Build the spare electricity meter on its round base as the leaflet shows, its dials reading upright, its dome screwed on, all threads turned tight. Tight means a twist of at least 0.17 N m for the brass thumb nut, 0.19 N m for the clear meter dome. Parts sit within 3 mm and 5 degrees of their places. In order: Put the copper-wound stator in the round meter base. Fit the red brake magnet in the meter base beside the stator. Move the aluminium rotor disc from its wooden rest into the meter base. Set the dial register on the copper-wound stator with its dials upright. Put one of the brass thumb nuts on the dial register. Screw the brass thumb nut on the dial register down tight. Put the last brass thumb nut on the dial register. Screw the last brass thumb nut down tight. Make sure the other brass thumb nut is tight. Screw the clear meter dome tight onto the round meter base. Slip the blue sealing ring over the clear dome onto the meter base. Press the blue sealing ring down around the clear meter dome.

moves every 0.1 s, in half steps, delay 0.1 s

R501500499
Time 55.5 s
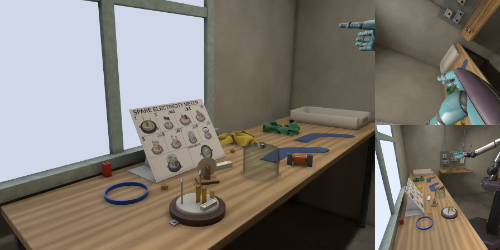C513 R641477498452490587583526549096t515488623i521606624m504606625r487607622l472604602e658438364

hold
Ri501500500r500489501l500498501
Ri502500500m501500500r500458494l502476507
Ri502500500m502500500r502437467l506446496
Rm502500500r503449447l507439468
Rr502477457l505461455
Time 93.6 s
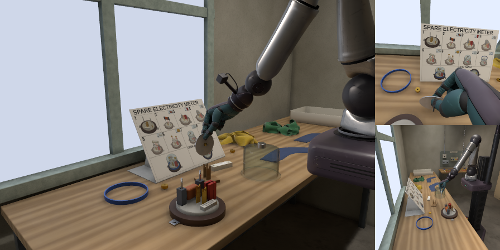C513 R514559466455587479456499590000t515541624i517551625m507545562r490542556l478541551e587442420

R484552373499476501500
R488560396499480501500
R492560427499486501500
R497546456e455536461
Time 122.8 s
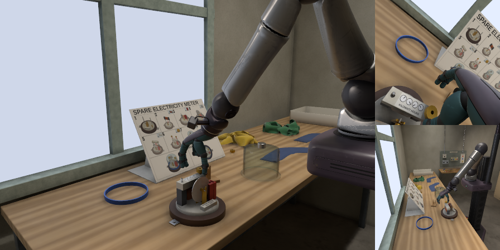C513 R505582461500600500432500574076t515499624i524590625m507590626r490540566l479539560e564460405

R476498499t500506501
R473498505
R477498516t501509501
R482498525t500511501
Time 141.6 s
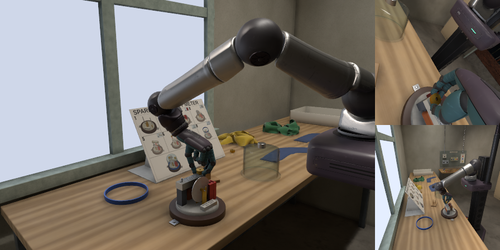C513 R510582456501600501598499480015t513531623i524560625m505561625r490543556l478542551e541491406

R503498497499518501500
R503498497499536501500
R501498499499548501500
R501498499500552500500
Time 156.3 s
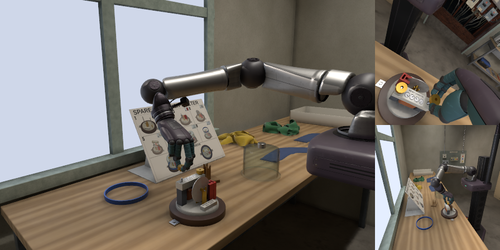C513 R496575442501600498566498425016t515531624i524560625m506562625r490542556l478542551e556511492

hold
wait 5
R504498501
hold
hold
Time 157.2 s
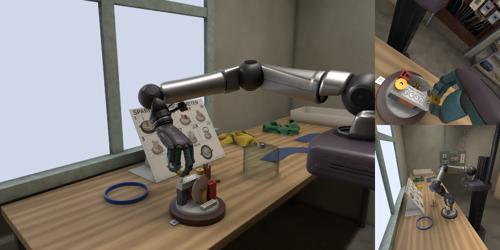C513 R496577442501600498567498426016t515531624i524560625m506562625r490542556l478542551e556512492

R504498501
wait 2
R504500501
R503502503
R503506503
R503510500
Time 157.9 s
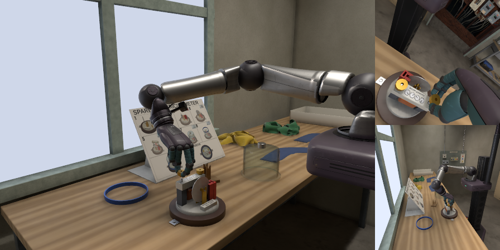C513 R496577442501600498567498426016t515531624i524560625m506562625r490542556l478542551e556512492

R503512500
R503512500
R503508500
hold
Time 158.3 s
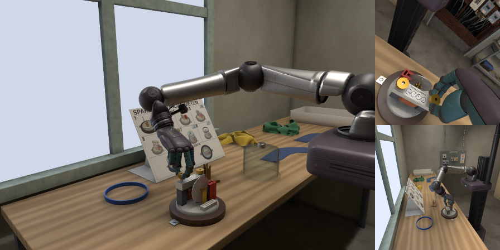C513 R496579442501600498567498426015t515531624i524560625m506562625r490542556l478542551e556513492

hold
hold
R503504500
R503508500500502500500
R503508500500518500500
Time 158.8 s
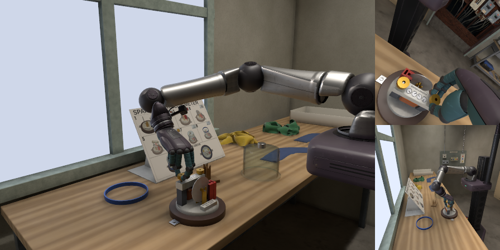C513 R496580442501600498567498426015t515531624i524560625m506562625r490542556l478542551e555514492

R503504500500538500500
R503502500500554500500e539500537
R503502500500560500500
R503502500500562500500
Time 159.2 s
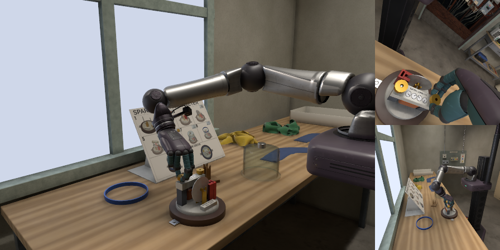C513 R496580442500600498551498414015t514531624i524560625m506562625r490542556l478542551e560513497

R503502500500560500500t501516495i499492497m500491496r500501500
R503502497500544500500t500505499i500497499m500497499
R504502493t500499500i500501500m500501500r500499500
R504502490t501497500i499504500m500503500r500499500
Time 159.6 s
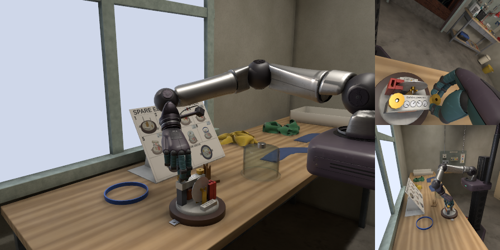C513 R497580442500600498524498403017t513529624i524559625m506563625r490543556l478542551e566511501

R505502489t501496500i500506500m500505500
R505500489501502501500t501485499i500519500m500516500r500499504l500498504
R505500489t502472498i500528500m500525500l500499503
R505500489t502474498i500523500r500499507l501498506
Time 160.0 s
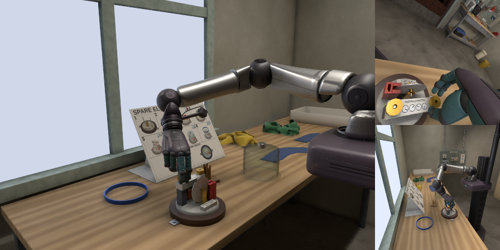C513 R497581440500600499522499402040t514518624i524573625m506574626r490541558l478541553e566511501

R504500490t500489500i500512500l501500503
R504498490t499501501r500500504l500500503
R504498490r500500502l500500502e496508499
R505498489r500500502
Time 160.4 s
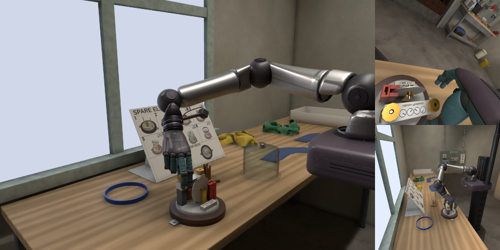C513 R497581438500600499521499402074t515501624i524590625m506590625r490540564l478540557e566511501

R505500489
R505500489r500500501l501500501
R504500490501500501500
R504500490
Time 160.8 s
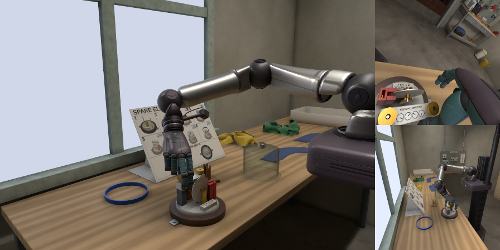C513 R497581436500600499521499402073t515503625i524590626m506590625r490540566l479540559e566511501

R505498489l500499501
R505498489
R505500489
R512500490
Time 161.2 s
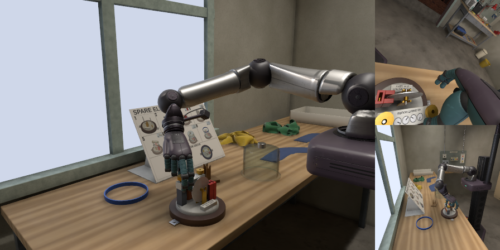C513 R498581435499600500521500402074t515501624i524590626m506590625r490540566l479539560e565511500

R519500491t501503500
R525498488t501505500
R525498482t502507501
R519498474t502509501
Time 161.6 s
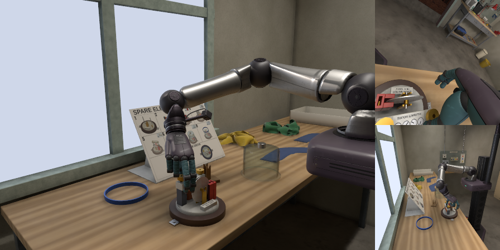C513 R500582434499600500521500402078t515497624i524590626m506590625r490540566l479539560e566510501

R509498470t500510501
R496498469t498511501
R484498474t496511500
R474498484t494508500
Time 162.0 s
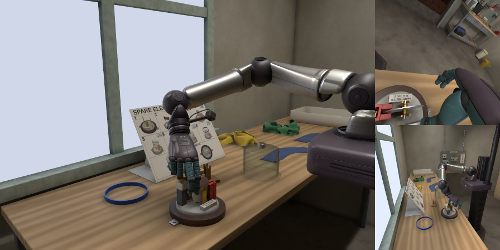C513 R501582429500600500521500402071t521505625i524590626m506590625r490540566l479539560e565510500

R469498498t492503499
R472498512t492498500
R480498522t493495500
R490500529t495491500
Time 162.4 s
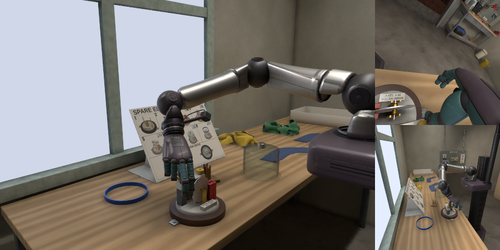C513 R497581428500600500521500402061t514514624i524590626m506590625r490540566l479539560e562510498

R500500533t498489499
R511500529t501488499
R521498525t504488499
R527498515501500499500t507491500e519500515
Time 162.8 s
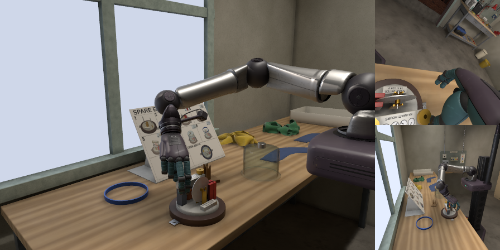C513 R496582432499600500522500402070t507505623i524590626m506590625r490540566l479539560e564510499

R531498505t509495501e519502515
R530498495t510499501
R526498484t509502501
R518498475t505505501
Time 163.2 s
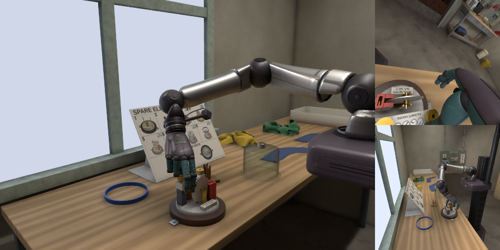C513 R500582433500600500522500402079t516496624i524590626m506590625r490540566l479539560e566510501

R509498473t502506501
R504500479t499507501
Rt497507500
Rt495506500
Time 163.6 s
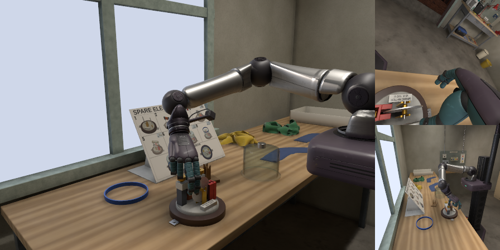C513 R502582430500600500521500402075t522500624i524590626m506590625r490540566l479539560e565510500

R501498499t493505500
Rt492503500
Rt492501500
R494498497t492499500
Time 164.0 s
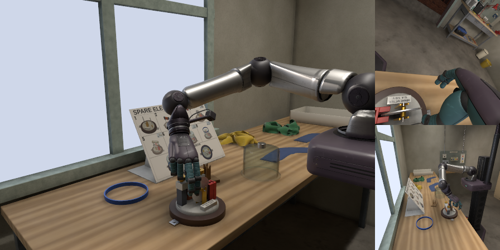C513 R502582429500600500521500402069t519507625i524590626m506590625r490540566l479539560e565510500

R487498491t492498499
R478498488t492497499
R472498495t491496499
R471500508t492494499
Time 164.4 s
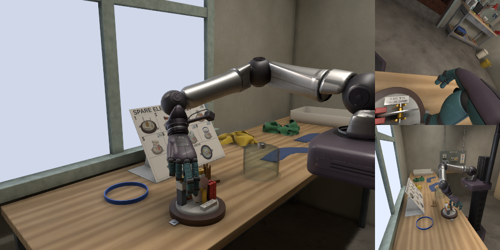C513 R500581427500600500521500402066t516509625i524590626m506590625r490540566l479539560e563510498

R475500521t493492499
R484500529t496491499
R495500531t500490499
R508500529t503492500
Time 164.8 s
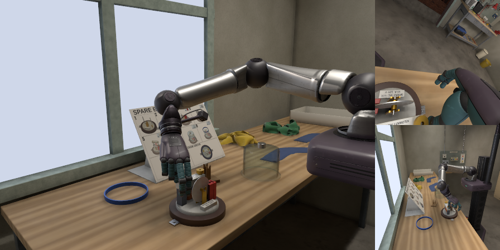C513 R496582430500600500522500402071t507504624i524590626m506590625r490540566l479539560e562511498

R516498523t505496500
R523498516t506498501
R527498506t506501501
R528498496t505503501
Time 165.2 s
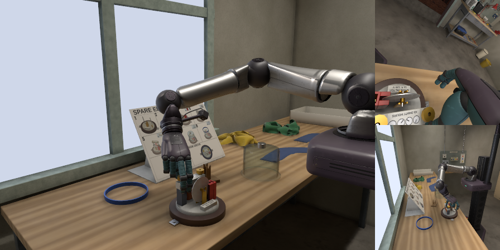C513 R498582434500600500522500402079t511497624i524590626m506590625r490540566l479539560e565510500

R525498488t504505501
R519498480t503506501
R513498474t503509501
R503498470t501510501
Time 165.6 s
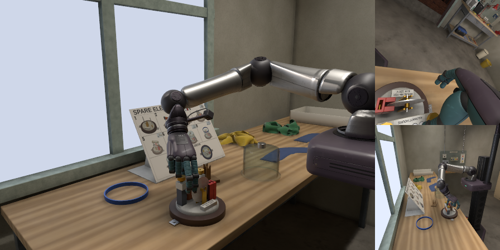C513 R501582432500600501521501402080t517496624i524590626m506590625r490540566l479539560e566509501

R490498469t498511500e480512487
R479498475t495510500e477512484
R471498490t492508500
R469498504t490503500
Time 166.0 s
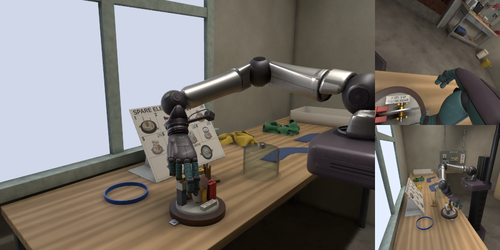C513 R500582428500600500521500402067t522508624i524590626m506590625r490540566l479539560e563510498

R475500518t490499500
R484500526t492494500
R494500533t495491500
R504500531t499488500
